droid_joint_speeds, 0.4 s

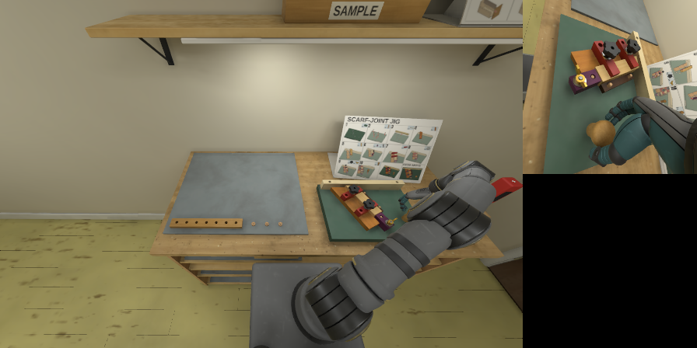R joints 60 50 6 59 8 73 -100, 349 -423 955, -32 -29 -90, 68 60 -43, 48, tips 13 9 104, 20 70 105, 5 69 105. Torso joints 574. Base. Head 0 49. Camera 18 157 1544, 66 0 -75, 0 -100 0

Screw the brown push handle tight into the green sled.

[0.07, -0.10, 0.20, 0.20, -0.35, 0.04, -1.37, 0.40, 0.000, 0.000, 0.000, 0.000, 0.000, 0.000, 0.000, 0.000, 0.000, 0.000, 0.000, 0.000, 0.000, 0.00, 0.00]
